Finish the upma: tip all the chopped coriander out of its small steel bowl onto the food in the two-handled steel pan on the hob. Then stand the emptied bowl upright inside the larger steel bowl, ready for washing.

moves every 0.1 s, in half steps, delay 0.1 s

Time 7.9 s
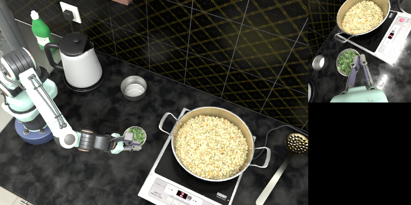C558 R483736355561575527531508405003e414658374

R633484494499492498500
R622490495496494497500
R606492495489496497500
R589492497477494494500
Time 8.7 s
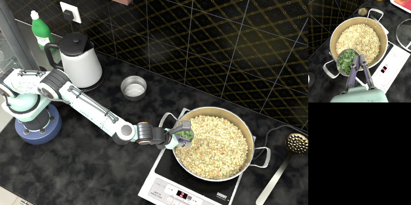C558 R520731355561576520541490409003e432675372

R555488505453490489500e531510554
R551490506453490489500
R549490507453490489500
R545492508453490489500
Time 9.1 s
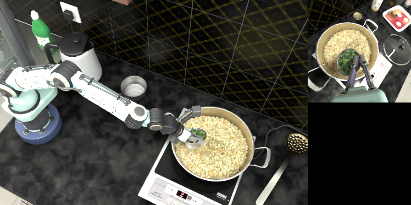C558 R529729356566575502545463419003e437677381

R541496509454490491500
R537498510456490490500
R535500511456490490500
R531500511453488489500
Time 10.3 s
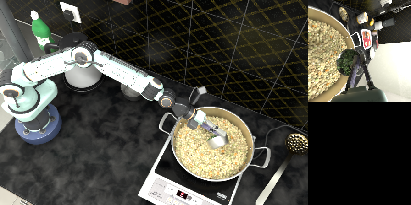C558 R545729362581545464542411483003e446684405

R503502514456490490500
R501502515454490491500
R499500514454488491500
R496496514453488489500
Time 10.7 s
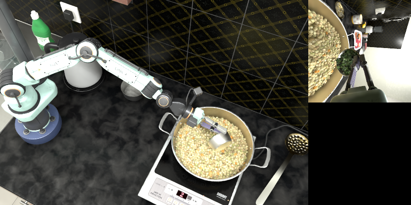C558 R546730364586529459536407511003e447689413

R495490512455490488500
R496486514453490489500
R497480511454490491500
R497474511454490491500e503530523
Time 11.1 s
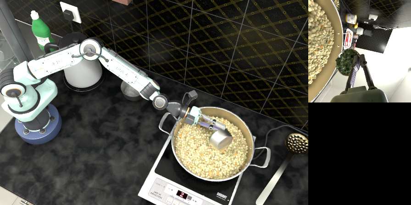C558 R545728366590512459529412538003e448693418

R496470509455490488500
R495472512455490488500
R496474509455488488500
R496478509454490491500
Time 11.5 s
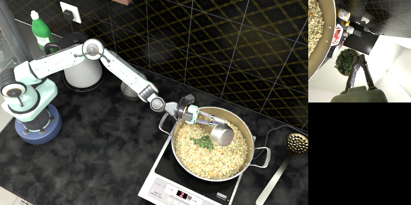C558 R545724368593495464520424562003e448698422

R497486506454490491500
R497494506459490491500
R496500505464492492500
R497500504477494494500
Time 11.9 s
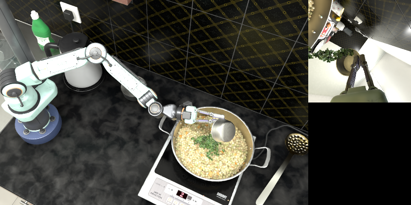C558 R544721369594481473512443581003e449704421

hold
hold
hold
hold
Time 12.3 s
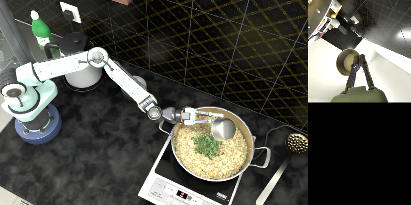C558 R544721370595476478508452587003e450707420

R501496497512502505500
R503494496523504513500
R504490495533504519500e486456521
R504490495537506523500
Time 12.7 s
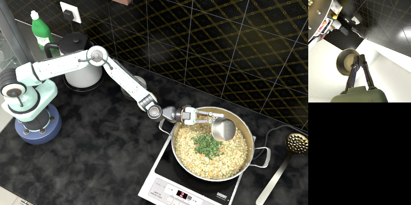C558 R544720369595480476510447584003e450704421

R501490497540506524500
R495488503540506524500
R489490513540506524500
R482492521540506524500
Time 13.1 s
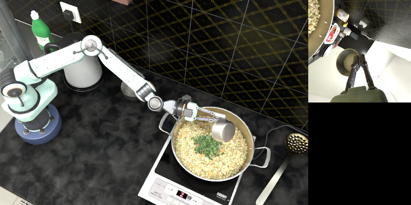C558 R544719369595499470521431570003e447695424

R474494528540506524500
R466496534540504524500e465438515
R462496539540504524500
R458498545540506524500
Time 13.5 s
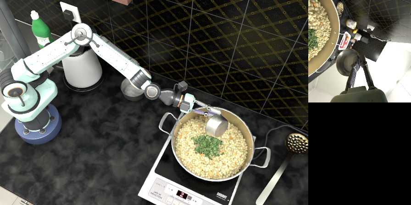C558 R540717373593520469534421551003e441684426

R454500550540506524500
R450502554540506524500
R445504557540506524500
R444506560540506524500e452448503
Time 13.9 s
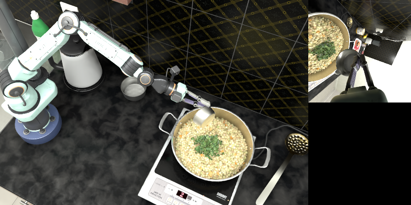C558 R532717381588540474547417530003e434673427

R440508562540506524500e452452503
R439510565540506524500
R438512566539506522500
R439514567540506524500
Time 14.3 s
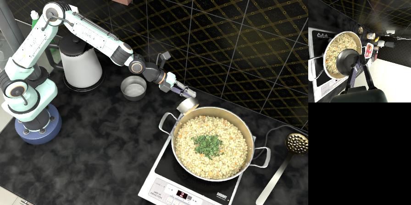C558 R522719392580558482559420508003e425664428

R436518566540506524500
R436520566540506524500
R434524567540504524500e467474490
R436526566540504524500
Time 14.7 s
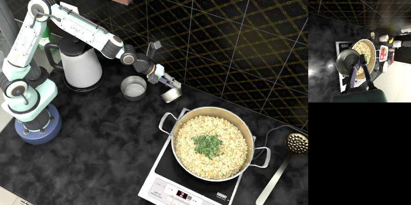C558 R511722404570571495570430487003e418657425

R438530566540506524500
R439534565540506524500
R441538564540506524500
R443542558540506524500
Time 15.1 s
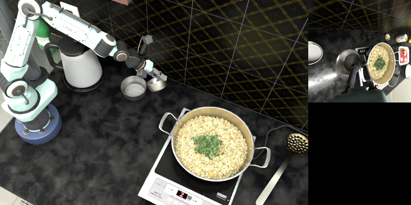C558 R500727415560579511578446470003e413654423

R446546556540506524500
R449550553540506524500
R453554548540506524500
R456560544540506524500e538522500
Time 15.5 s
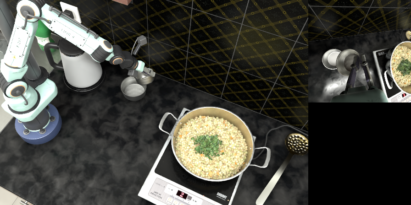C558 R490734425549582529583466456003e414653421

R460566540539506522500
R464570535539506522500
R471576530538504520500
R475580525536504519500
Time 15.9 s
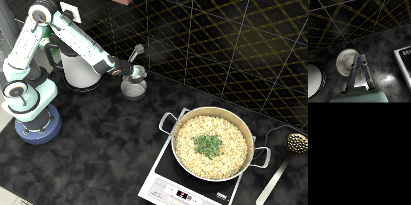C558 R483745432539579547584489448003e421658421

R481580519523502513500
R486574512e550556505
R492556507
R496536502
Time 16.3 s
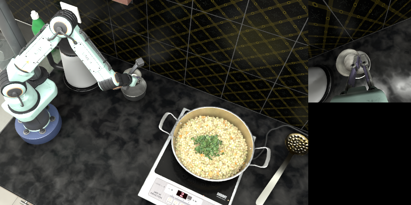C558 R479759436533574558584505446003e433668419

R498518501500500500500
R500506500
hold
hold
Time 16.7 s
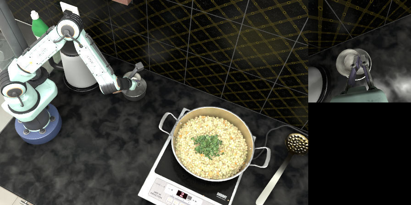C558 R478764436533574558584506446003e435671420

R500516500
R500534500
R500548500
R500548500
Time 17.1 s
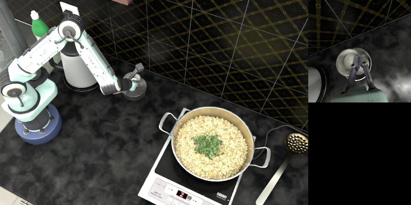C558 R478766436533574558584506446003e437673420

R500542500
R500534500
R500526500
R500522500
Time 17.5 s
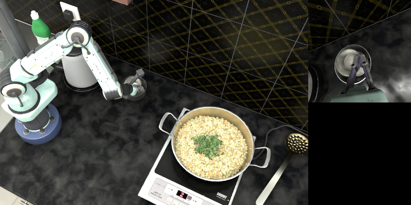C558 R479774436533574558584506446003e441679420

hold
hold
hold
hold
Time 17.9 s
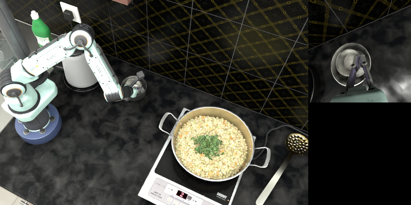C558 R479777436533574558584506446003e442681420

R498500501500500500510
R500500500500500500504
R498494501e496498509
R498484501
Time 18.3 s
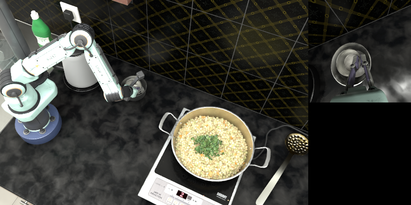C558 R478777436533574558584505446013e442681420

R498470501
R500458500
R501440497
R502422495
